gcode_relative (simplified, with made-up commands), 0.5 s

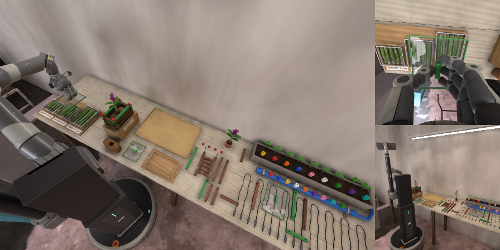R 654 -211 220, -1 4 -100, -94 -34 0, 10, tips 0 -17 175, 30 13 177, 0 16 179, -30 13 177. Base. Camera -529 -150 1139, 37 -45 -81, -71 -70 6

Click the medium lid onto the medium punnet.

G91 G1 X68.2 Y46.2 Z-96.3 A0.3 B0.0 C-0.8 S0.0
